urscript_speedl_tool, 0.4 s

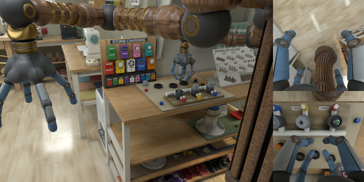R 316 504 1348, 1 100 -1, -92 2 39, 48, tips 0 -34 179, 34 0 179, 0 34 179, -33 0 179. L -294 312 551, 0 100 -1, -65 1 76, 195, tips 0 110 179, 110 0 179, 0 -110 179, -110 0 179. Camera 639, 0 41 91, 100 0 0

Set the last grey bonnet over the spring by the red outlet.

speedl(in_tool([-0.040, 0.210, 0.045, 0.00, 0.00, 0.00]), a=5) # right
rq_move(194) # right
set_thumb([0.000, 0.000, 0.000]) # right
set_index([0.000, 0.000, 0.000]) # right
set_middle([0.000, 0.000, 0.000]) # right
set_ring([0.000, 0.000, 0.000]) # right
speedl(in_tool([0.000, -0.001, 0.000, 0.00, 0.00, 0.00]), a=5) # left
rq_move(0) # left
set_thumb([0.000, 0.000, 0.000]) # left
set_index([0.000, 0.000, 0.000]) # left
set_middle([0.000, 0.000, 0.000]) # left
set_ring([0.000, 0.000, 0.000]) # left
